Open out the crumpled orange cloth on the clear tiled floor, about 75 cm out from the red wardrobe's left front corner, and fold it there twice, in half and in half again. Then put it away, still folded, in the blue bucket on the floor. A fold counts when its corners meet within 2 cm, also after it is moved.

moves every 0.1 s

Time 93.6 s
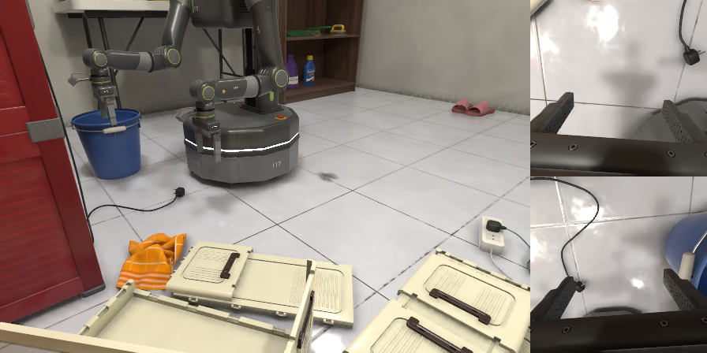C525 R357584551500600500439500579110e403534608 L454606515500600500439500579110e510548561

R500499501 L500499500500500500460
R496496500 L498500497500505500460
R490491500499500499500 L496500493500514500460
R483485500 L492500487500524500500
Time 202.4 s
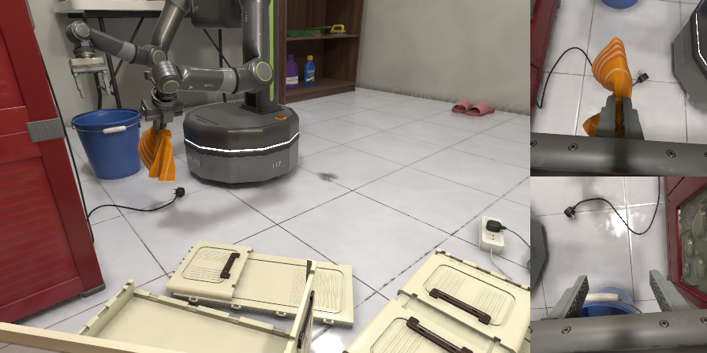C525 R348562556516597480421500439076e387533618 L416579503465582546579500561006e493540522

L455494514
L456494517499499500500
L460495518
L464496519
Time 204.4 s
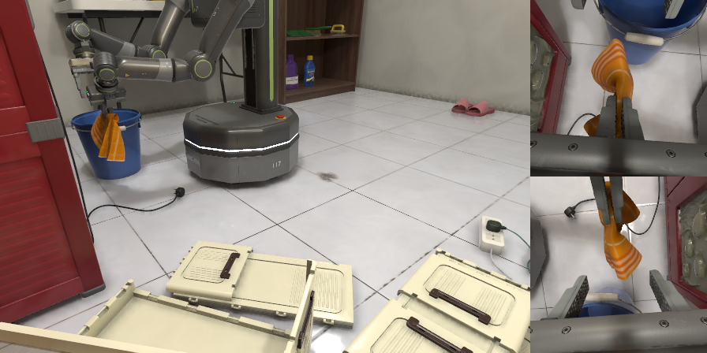C525 R348562557516597480421500439076e387533618 L362576540465582546579500561006e447535547

hold
hold
hold
hold
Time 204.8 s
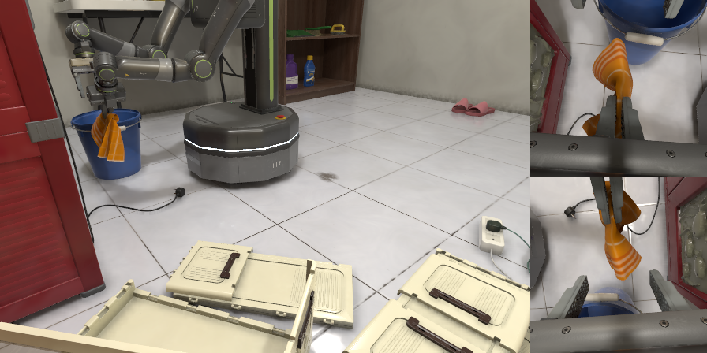C525 R348562557516597480421500439076e387533618 L362576540465582546579500561006e447535547

hold
hold
hold
hold
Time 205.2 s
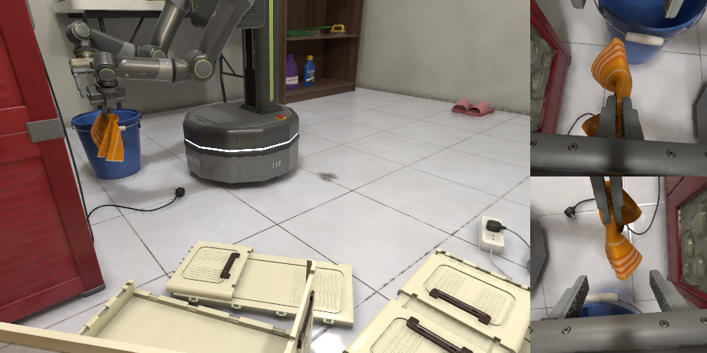C525 R348562557516597480421500439076e387533618 L362576540465582546579500561006e447535547

hold
hold
hold
hold
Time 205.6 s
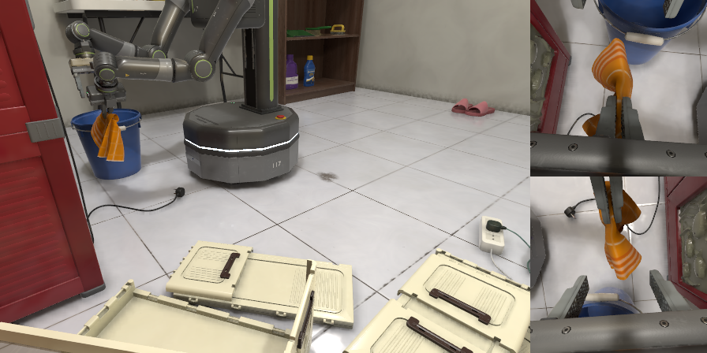C525 R348562557516597480421500439076e387533618 L362576540465582546579500561006e447535547

hold
hold
R506505494498499499500
R511511487497499498500
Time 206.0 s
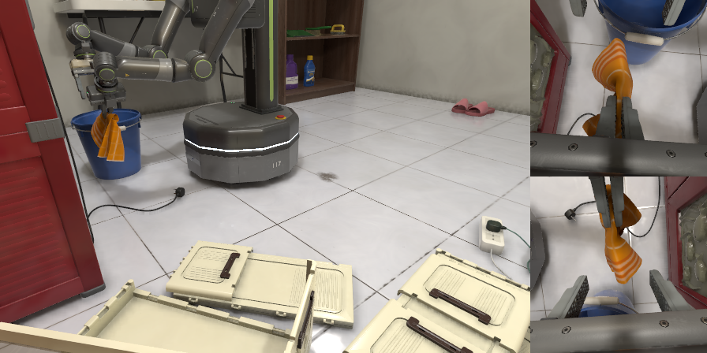C525 R350563555517596478421500439076e387534617 L362576540465582546579500561006e447535547

R515516483497499498500
R515517482496499498500
R513517485497500498500
R510517488498500498500
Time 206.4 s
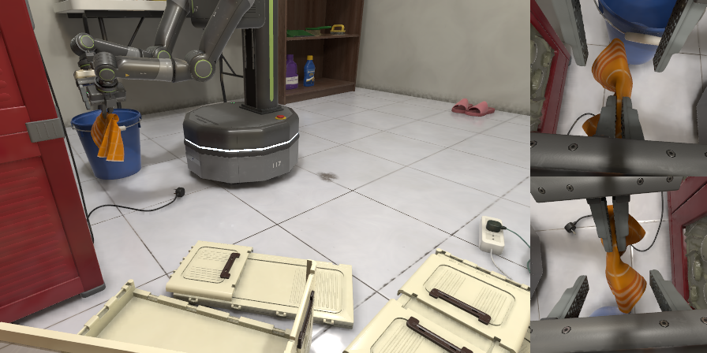C525 R355571548521594474422500438076e392534615 L362576540465582546579500561006e447535547

R508518492
R506517494499501500500
R505516495
R504515496
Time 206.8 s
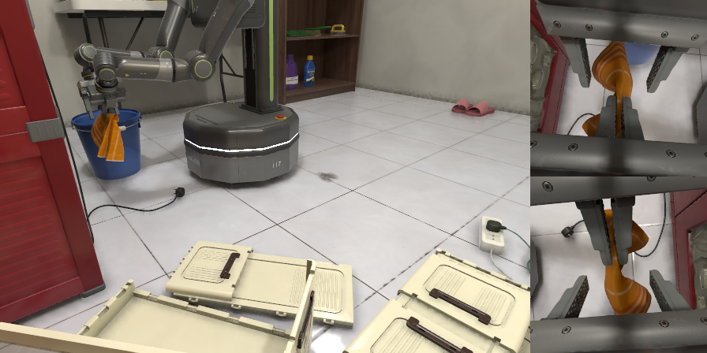C525 R358579545521594473421500438076e395535614 L362576540465582546579500561006e447535547

R502509498
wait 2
R500499501500500500460
R500499500500500500460
R500499500500500500460
hold
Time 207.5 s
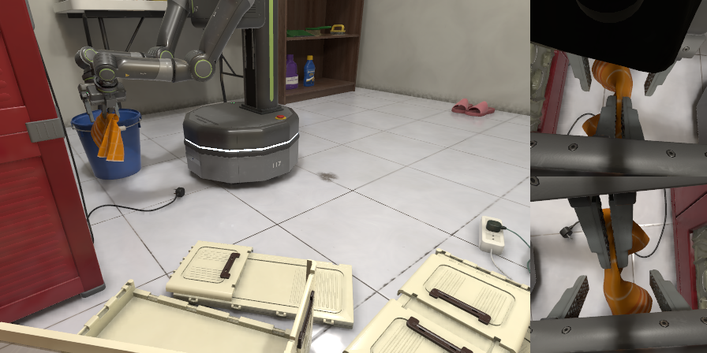C525 R358581544521594473421500438076e395535614 L362576540465582546579500561006e447535547

hold
R501499501499500500460
R501499501499500500460
R500499500500500500464
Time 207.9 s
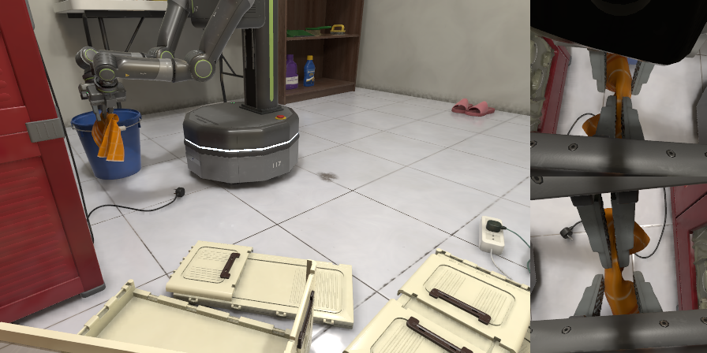C525 R358581544521594472421500438029e395535614 L362576540465582546579500561006e447535547

hold
hold
hold
hold
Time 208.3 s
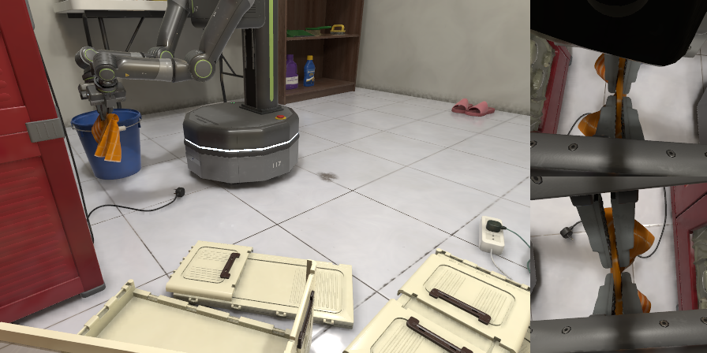C525 R358580544521594473421500438007e395535614 L362576540464582545579500561007e447535547

hold
hold
hold
hold
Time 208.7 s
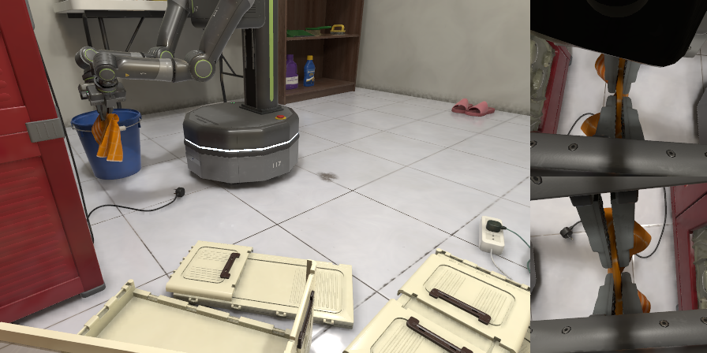C525 R358580544521594473421500438007e395535614 L362576540464582545579500562007e447535547

hold
hold
hold
hold
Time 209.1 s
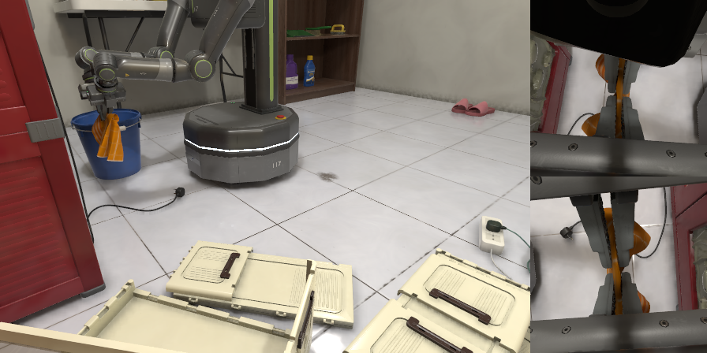C525 R358580544521594473421500438007e395535614 L362576540464582545579500562007e447535547

hold
hold
hold
hold
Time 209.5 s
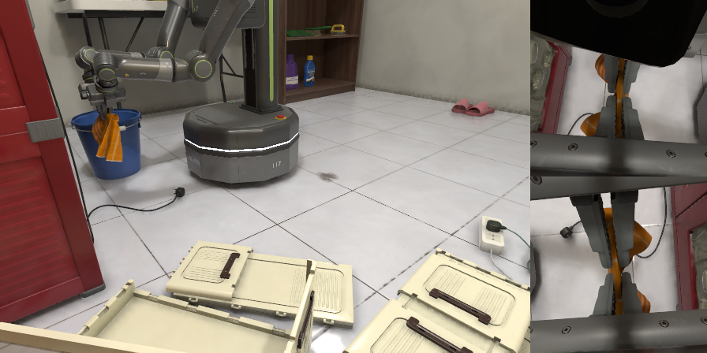C525 R358580544521594473421500438007e395535614 L362576540464582545579500562007e447535547

hold
hold
R500498500
hold
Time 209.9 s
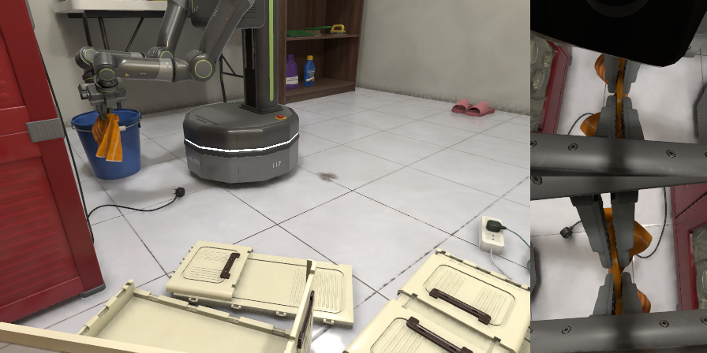C525 R358580544521594473421500438007e395535614 L362576540464582545579500562007e447535547

hold
hold
hold
hold
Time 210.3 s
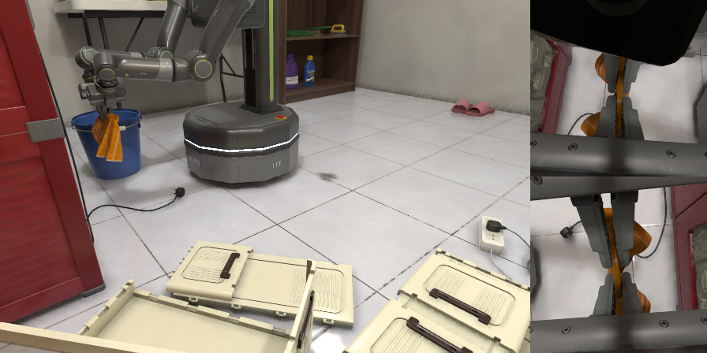C525 R358580544521594473421500438007e395535614 L362576540464582545579500562007e447535547

hold
hold
hold
hold
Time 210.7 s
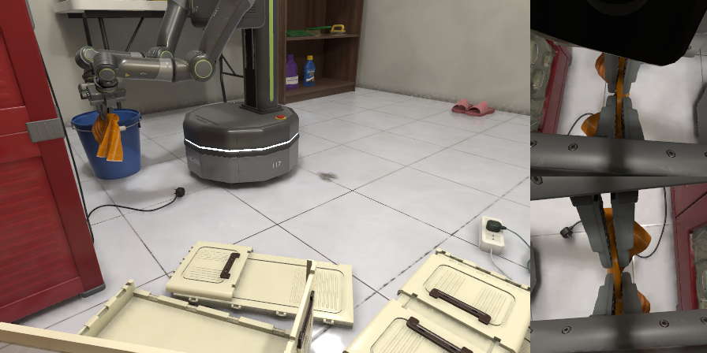C525 R358580544521594473421500438007e395535614 L362576540464582545579500562007e447535547

hold
L501500500500501499540
L501500500500501499540
L501499501500500500540
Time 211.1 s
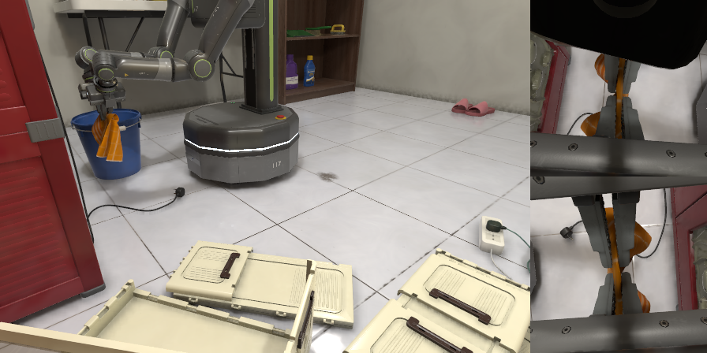C525 R358580544521594473421500438007e395535614 L362576540465582546579500561010e446534547

L501499501500500500540
L500499500500500500540
L500499500500500500538
hold
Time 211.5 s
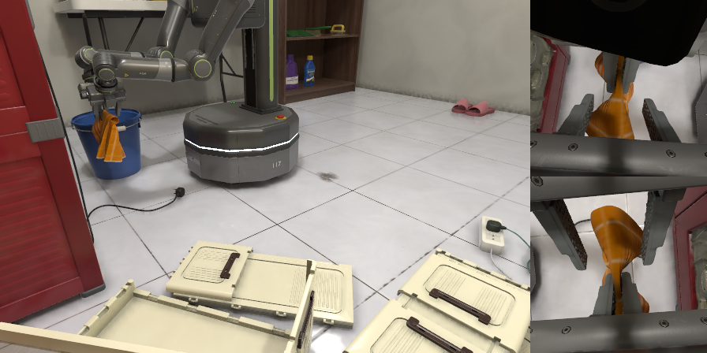C525 R358580544521594472421500439007e395535614 L362576540465582546579499561068e447534547

L500499500
hold
hold
hold
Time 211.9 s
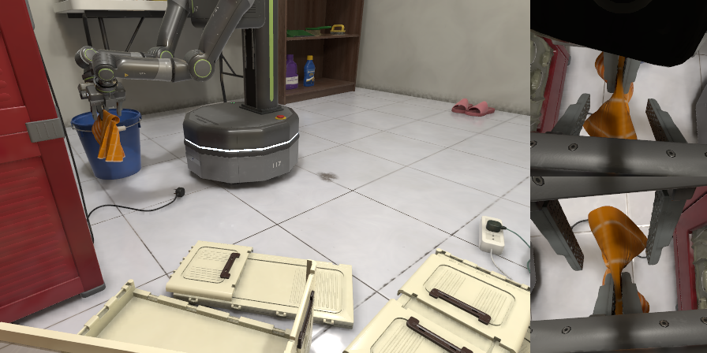C525 R358580544521594472421500439007e395535614 L362576540465582546579499561070e446534547

hold
hold
hold
L503495498
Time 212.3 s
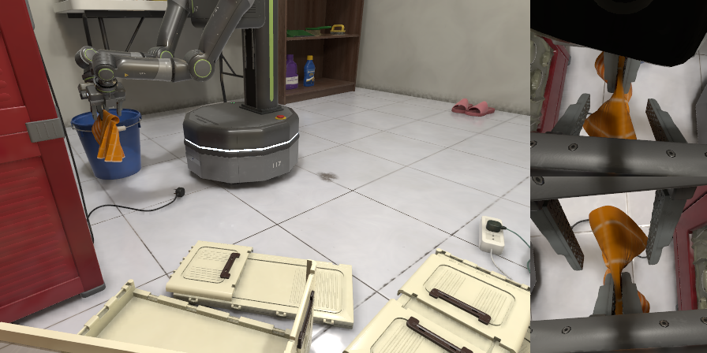C525 R358580544521594472421500439007e395535614 L362576540465582546579499561070e446534547

L506487494499499501500
L510479489
L515473484500499501500
L522474482500497501500
